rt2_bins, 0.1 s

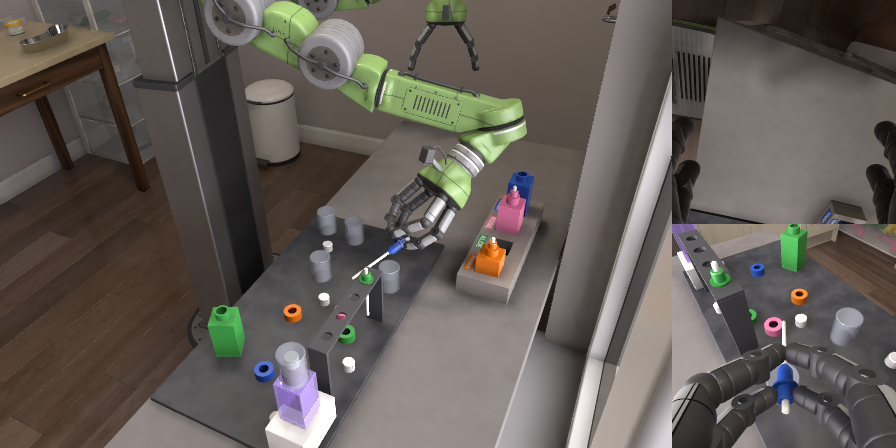R 471 -330 862, -51 -63 -58, -77 64 -1, 0, tips 19 -5 146, 18 8 146, -18 14 147, -18 -12 147. L 427 233 945, 3 -17 -99, 99 17 0, 126, tips 18 74 147, 18 -74 147, -18 -74 147, -18 74 147. Base. Camera 662 -1070 1453, -31 74 -59, 94 34 -6

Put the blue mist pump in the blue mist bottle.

0 137 141 140 140 117 120 255 128 128 128 128 128 128 128 128 128 128 128 128 128 128 128 128 128 128 0 128 128 128 128 128 128 128 128 128 128 128 128 128 128 128
